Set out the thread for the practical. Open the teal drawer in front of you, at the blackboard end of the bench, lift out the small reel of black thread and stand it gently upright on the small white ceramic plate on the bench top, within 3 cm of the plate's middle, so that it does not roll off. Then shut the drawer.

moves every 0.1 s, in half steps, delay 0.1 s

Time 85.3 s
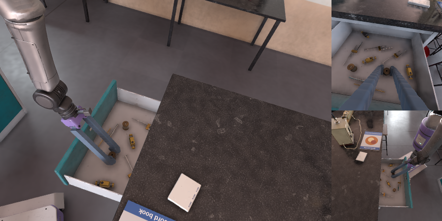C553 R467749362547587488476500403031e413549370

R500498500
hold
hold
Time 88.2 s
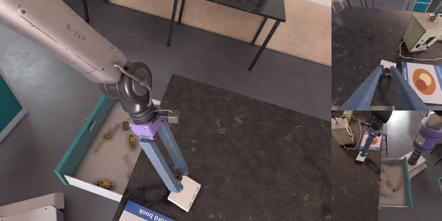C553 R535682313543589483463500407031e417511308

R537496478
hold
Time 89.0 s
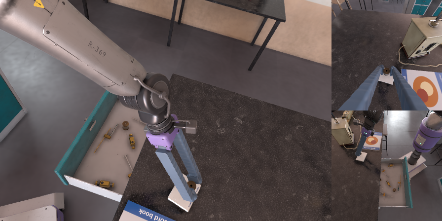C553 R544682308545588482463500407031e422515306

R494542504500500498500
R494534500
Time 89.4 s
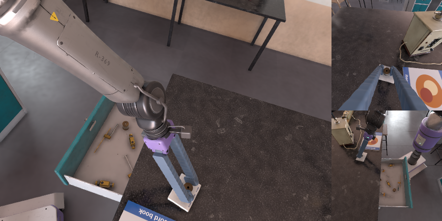C553 R543691309545587482463500407031e425518307

hold
R498504498
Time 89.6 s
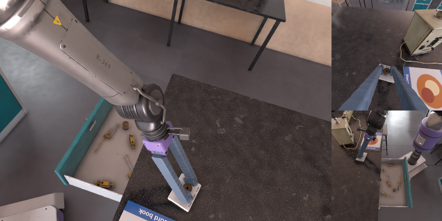C553 R543692309545587482463500407031e426519308

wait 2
R498504498500500500530
hold
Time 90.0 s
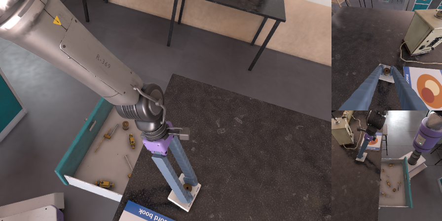C553 R543692309545587482463500407031e426519308

hold
hold
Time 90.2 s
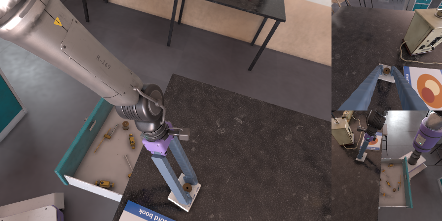C553 R543693309545587482463500407052e426520308

hold
hold
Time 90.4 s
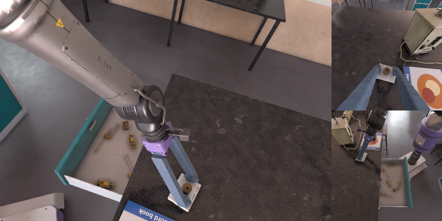C553 R543693309545587482463500407062e427520308

hold
hold
R488476503
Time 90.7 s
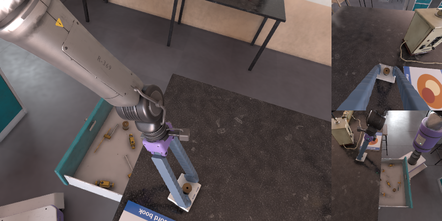C553 R543693309545587482463500407062e426520308

R475456510
R457448521
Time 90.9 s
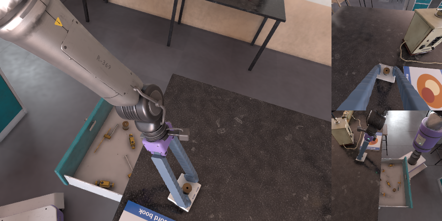C553 R542692309545587482463500407062e425519308

R446460531
R433482546
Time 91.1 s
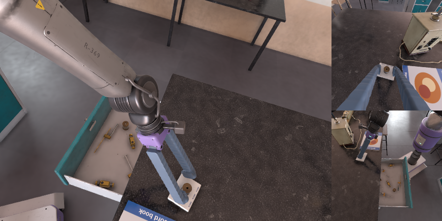C553 R538686311546587482463500407062e420514308

R419498555498500502500
R412506562
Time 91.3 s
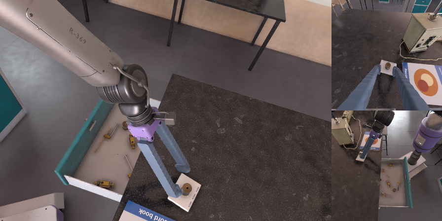C553 R531684316546587482463500407062e416511310

R410512564498500502500
R410512564
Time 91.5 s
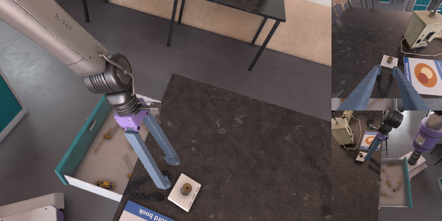C553 R522685323546587481463500407062e411509315

R410512562500498502500
R410514560
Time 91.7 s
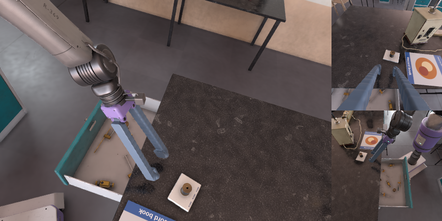C553 R512687330546587481463499407062e407508320

R410514562500498502500
R410514564
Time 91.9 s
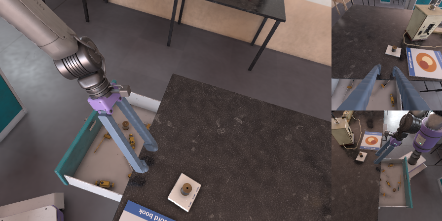C553 R502688336547586481464499407062e403507325

R408514562500498504500
R410514560
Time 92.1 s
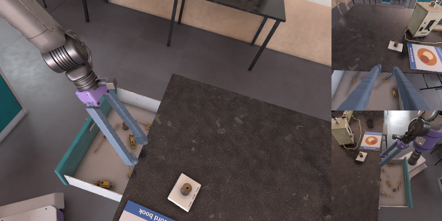C553 R493690344547586481464499407062e398506330

R410516562502498502500
R410516560
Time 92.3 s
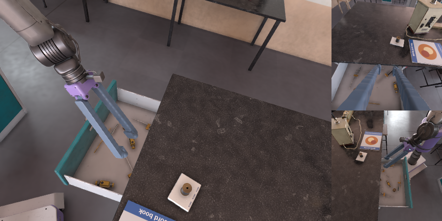C553 R483692350547586481465498406062e394506336

R410516562502496502500
R410518562502496502500
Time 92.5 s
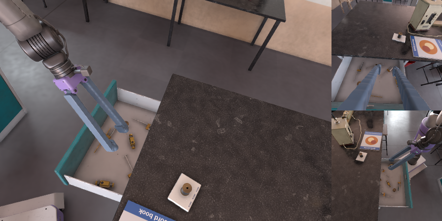C553 R473694357548586482466499406062e389506341

R410518562
R412520562502498502500
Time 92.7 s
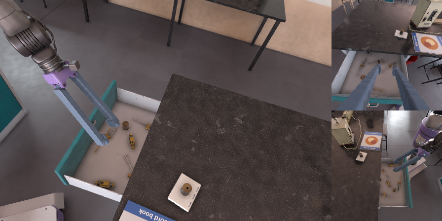C553 R463696364548586483467499406062e384507347

R414522562502498502500
R414524562502496502500
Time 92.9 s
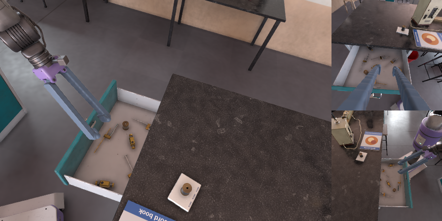C553 R454698371549586483468500405062e378508353

R416528563502496502500
R420538563502496502500
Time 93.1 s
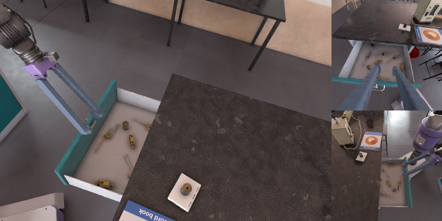C553 R444701378550585484469500405062e373510359

R428548563
R442560558502498502500
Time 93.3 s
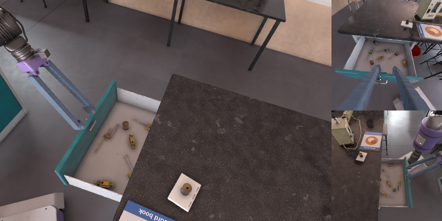C553 R435705384550585485470500405062e367513366

R457570551502496502500
R478576537
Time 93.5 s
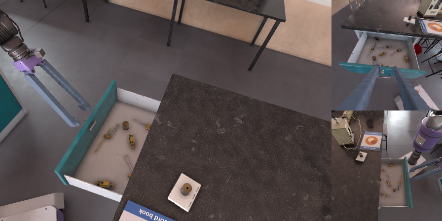C553 R428711391550585485471500404062e364519374

R497576520
R510564507502498502500
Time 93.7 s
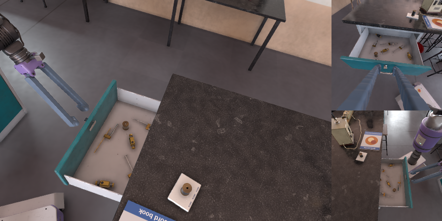C553 R426720395551585485472500404062e363526381

R514548499
R510522497502498502500
